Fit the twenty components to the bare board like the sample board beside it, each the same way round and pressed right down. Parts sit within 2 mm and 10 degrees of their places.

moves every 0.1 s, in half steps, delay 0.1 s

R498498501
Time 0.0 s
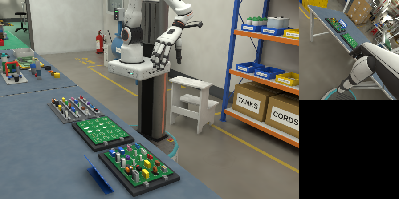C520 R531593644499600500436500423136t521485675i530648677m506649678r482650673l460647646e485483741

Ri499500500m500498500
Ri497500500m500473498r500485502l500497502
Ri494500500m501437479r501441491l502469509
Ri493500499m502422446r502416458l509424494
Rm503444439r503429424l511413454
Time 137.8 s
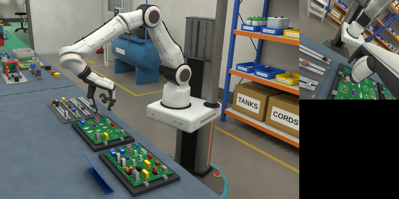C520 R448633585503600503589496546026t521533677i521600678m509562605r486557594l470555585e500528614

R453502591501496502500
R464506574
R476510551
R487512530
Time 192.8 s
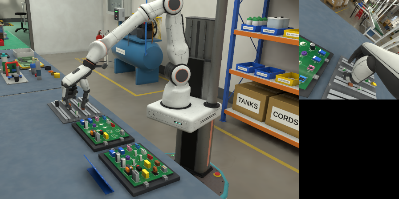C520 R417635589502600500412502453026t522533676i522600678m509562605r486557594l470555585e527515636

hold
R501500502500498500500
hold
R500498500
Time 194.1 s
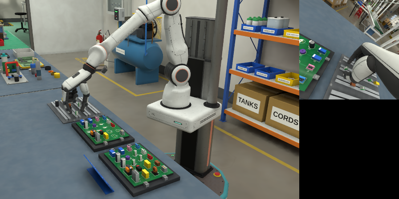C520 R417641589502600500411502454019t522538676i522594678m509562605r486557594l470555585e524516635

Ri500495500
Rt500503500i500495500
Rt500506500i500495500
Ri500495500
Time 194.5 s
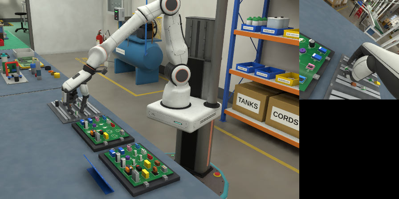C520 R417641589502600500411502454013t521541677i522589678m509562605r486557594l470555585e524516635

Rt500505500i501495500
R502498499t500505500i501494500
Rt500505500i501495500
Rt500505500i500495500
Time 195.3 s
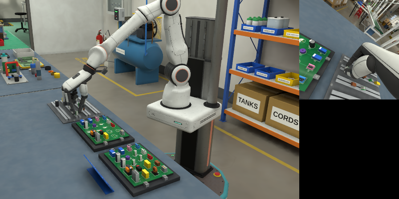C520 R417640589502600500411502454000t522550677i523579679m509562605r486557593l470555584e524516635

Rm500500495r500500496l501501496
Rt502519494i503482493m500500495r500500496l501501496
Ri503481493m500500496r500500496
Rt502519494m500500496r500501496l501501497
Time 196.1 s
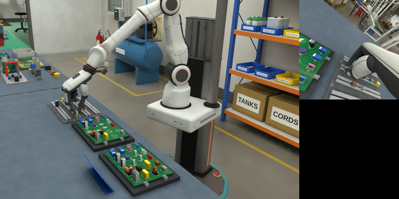C520 R418641589502600500411502454000t521551676i523579678m509562593r486558583l470558575e524516635

R508466491r499502498
R519460477
R531462462m500501498r499502499l500501499
R542474444
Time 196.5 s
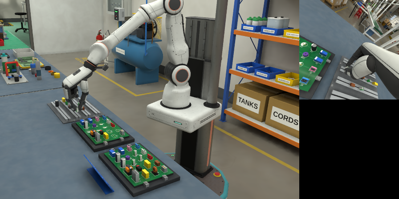C520 R420634585502600500411501454000t521551676i523579678m509563590r486560580l469559573e530515636

R550486430
R558496421
R562500419
R562500419
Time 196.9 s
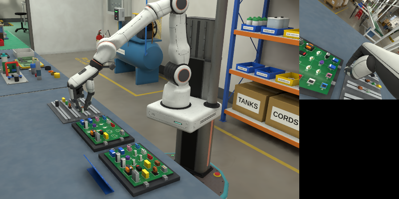C520 R431631570501600500411501454000t521551676i523579678m510564589r486560580l469560572e535514636

R562498419
R559500422
R554506428
R544512440499498498500
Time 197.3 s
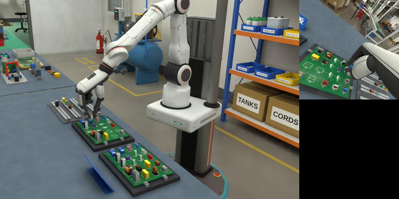C520 R444631553501600501411501454000t521551676i523579678m510564589r486560580l469560572e535514634

R534516458
R522516474
R509512488
R502508499
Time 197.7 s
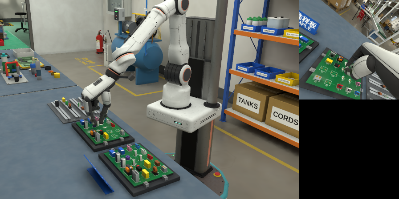C520 R451634544501600501411502454000t521551676i523579678m510564589r486560580l469560572e533515631

R501504502
R501502502
hold
hold
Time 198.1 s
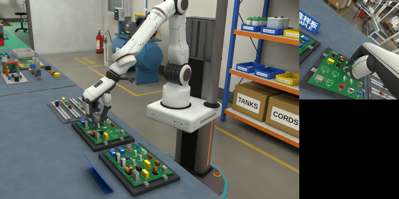C520 R451636544502600501412502453000t521551676i523579678m510564589r486560580l469560572e533515631

hold
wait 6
R498504501499498498500
R498508501500496496500
R498510501
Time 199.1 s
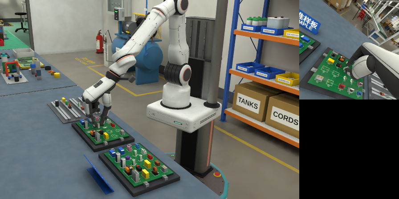C520 R451636544503600500412503453000t521551676i523579678m510564589r486560580l469560572e532515630

R498508501
hold
R502504503
hold
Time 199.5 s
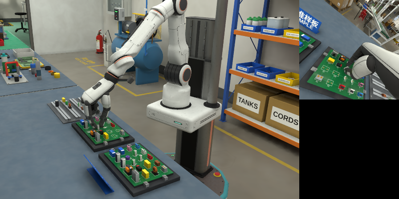C520 R450638544504600500412503452000t521552676i523579678m510564589r486560580l469560572e532515630

hold
hold
R501504502
R502508503
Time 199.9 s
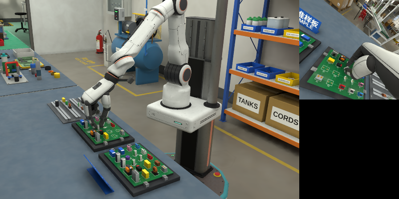C520 R450638544503600500412503452000t521552676i523579678m510564589r486560580l469560572e532515630

R502510503
R502512503
hold
hold
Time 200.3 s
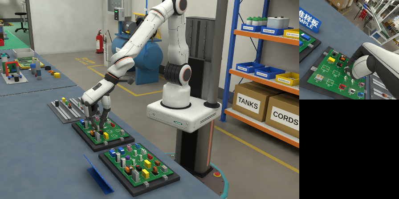C520 R450639544503600500412503452000t521552676i523579678m510564589r486560580l469560572e531515629

hold
R502510503
R502512503
R503514505
R503516505
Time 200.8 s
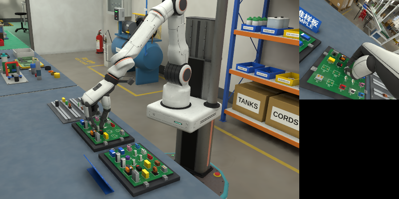C520 R450639544503600500412503452000t522551676i523579678m510564589r486560580l469560572e531515629

hold
hold
R502506503t501510497i502490497
R501500502t500499500i500499500
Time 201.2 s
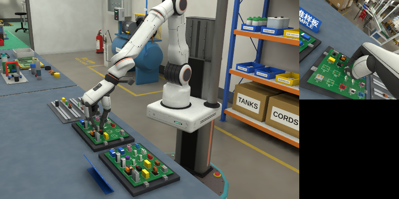C520 R451639544503600500412503452000t522552676i523579678m510564589r486560580l469560572e531515629

R501498502i500501500
R501498502t500499500i500501500
R501494502t500498500i500502500
R499486503t500497500i500502500
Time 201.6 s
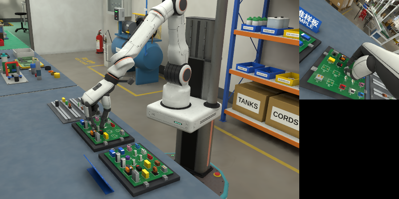C520 R451639544504600501412503452002t522549677i523581679m510564589r486560580l469560572e531515629

R497470506t500492500i499510499m500498506r500499502l501498504
R491460512t500487500i498515499m500499506r500497509l500498504
R475462528t500485500i499518500m499498511l501497508
R459476546t500490500i499511500m499500507r500499504l500499505
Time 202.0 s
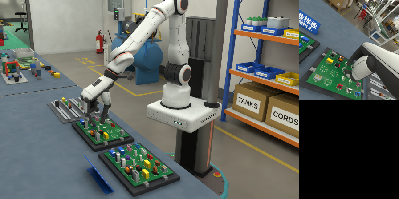C520 R449632546503600500412503452017t522539677i522593678m510563594r486558585l469558576e534515633

R443488565m499501506r500500503l500500504
R433496577m500500503r500500503l500500502
R429498582m500500503l501500502
R429500582501500502500m500500503r500500503l501500502
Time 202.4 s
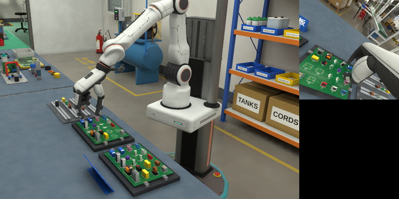C520 R436630560504600500412504452029t521532677i521601678m509562602r486557590l469557581e533515635

R427498583m500500503r500500503l501500502
R427498583
R429500582502500503500l500499501
R429500582l500499501
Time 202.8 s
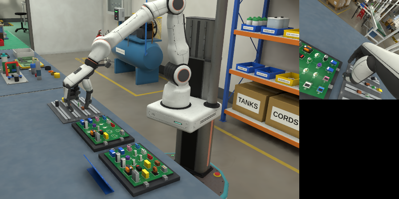C520 R420630578504600500412503452029t521532677i521601678m509562605r486557593l470556583e527515635

R431500581
R427500583
R429500582
R430498579
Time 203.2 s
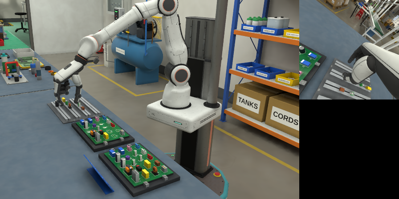C520 R404630595504600500413503452028t521532677i521601678m509562605r486557594l469556584e517517636

R433498577500500504500
R439502571
R452506557
R465508540501502502500
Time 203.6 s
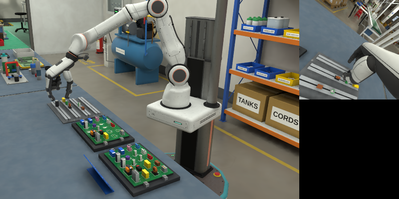C520 R390631611502600499413502451028t521532677i521601678m509562605r486557594l469556584e507521638

R482508522
R493506508
R498504501
R502502499
